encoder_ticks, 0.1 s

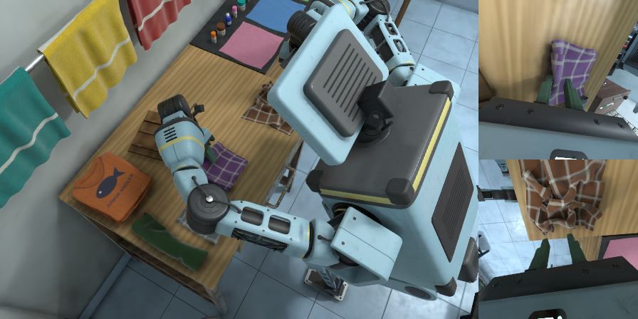R joints 137 50 -76 118 106 -106 -28, 448 -218 895, -1 0 -100, 99 17 -1, 35. L joints 138 23 -100 69 121 -107 -42, 552 155 833, -46 0 -89, -89 0 46, 24. Torso joints 231. Base. Camera 180 563 1811, 26 -40 -88, -86 -51 -2
3609,2612,1180,3390,3257,846,1725,35,3621,2305,912,2830,3426,830,1568,24,231,0,0,2048

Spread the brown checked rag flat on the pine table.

3610,2612,1181,3389,3258,845,1725,35,3628,2271,913,2749,3397,823,1521,27,230,0,0,2048
